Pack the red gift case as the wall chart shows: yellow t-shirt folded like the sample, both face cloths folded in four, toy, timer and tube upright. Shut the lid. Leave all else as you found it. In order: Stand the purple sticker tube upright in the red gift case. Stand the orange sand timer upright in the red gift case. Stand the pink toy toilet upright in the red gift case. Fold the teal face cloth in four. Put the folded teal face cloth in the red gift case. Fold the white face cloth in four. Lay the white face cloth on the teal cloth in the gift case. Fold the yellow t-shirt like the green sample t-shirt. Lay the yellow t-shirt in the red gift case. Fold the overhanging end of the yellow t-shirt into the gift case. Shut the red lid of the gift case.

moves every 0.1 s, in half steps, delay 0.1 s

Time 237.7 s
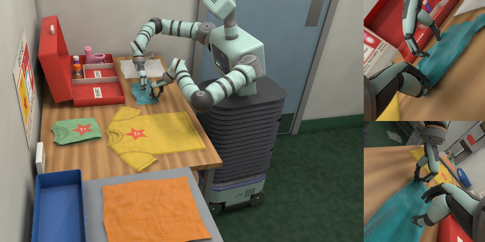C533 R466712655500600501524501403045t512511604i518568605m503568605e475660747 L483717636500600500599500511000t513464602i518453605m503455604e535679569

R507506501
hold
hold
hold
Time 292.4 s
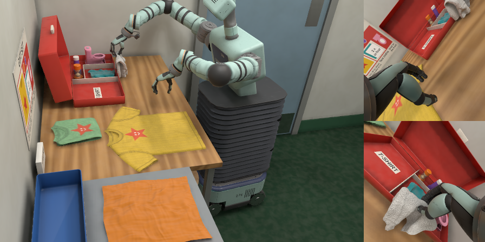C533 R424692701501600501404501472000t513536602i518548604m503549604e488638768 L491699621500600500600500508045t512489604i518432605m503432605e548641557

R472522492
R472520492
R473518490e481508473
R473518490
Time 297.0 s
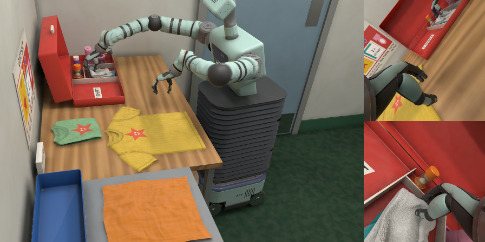C533 R391712691500600500404500472015t512525605i518553605m503553605e473654741 L491699621500600500600500508045t512489604i518432605m503432605e548641557

R509494503t500496499i500504500m500504500
Rt500498500i500502500m500502500
R507492501t500495500i500505500m500505500
hold
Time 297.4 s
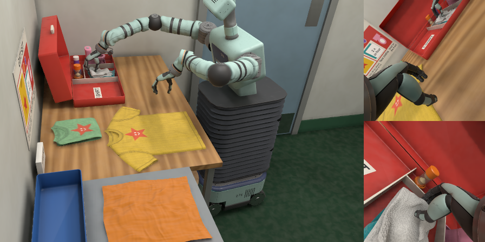C533 R392712692500600500404500472022t512522604i518556605m503556605e474653742 L491699621500600500600500508045t512489604i518432605m503432605e548641557

R506494500
hold
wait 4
R504494499
hold
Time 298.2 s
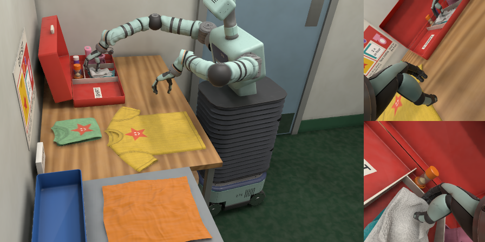C533 R392711692500600500404500472028t512519605i518560605m503560605e474653742 L491699621500600500600500508045t512489604i518432605m503432605e548641557

hold
hold
R504490501
R504482501
R504470501
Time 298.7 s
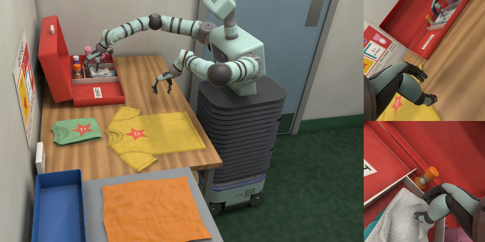C533 R392710692500600500404500472028t512519605i518560605m503560605e474652743 L491699621500600500600500508045t512489604i518432605m503432605e548641557

R506460500
R509452503500498500500e501478499
R514446506t500499500m500501500
R527442513500496500500
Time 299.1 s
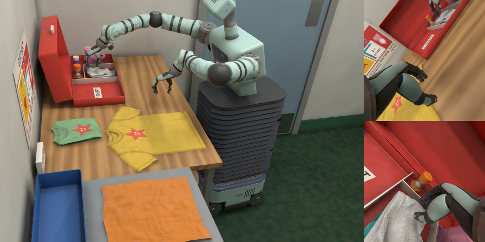C533 R393701692500600500404500472028t512519605i518560605m503560605e475647745 L491699621500600500600500508045t512489604i518432605m503432605e548641557

R538444521501496499500i500501500
R537454520501496499500
R527470513
R514484506
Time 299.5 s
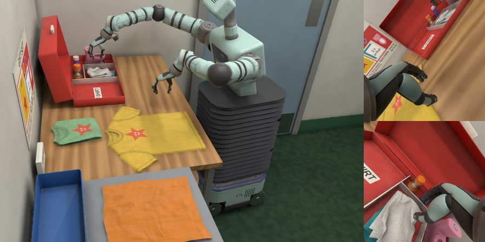C533 R400691696500600500405500469030t512518604i518561605m503561605e479642753 L491699622500600500600500508045t512489604i518432605m503432605e548641557

hold
hold
hold
B500501500
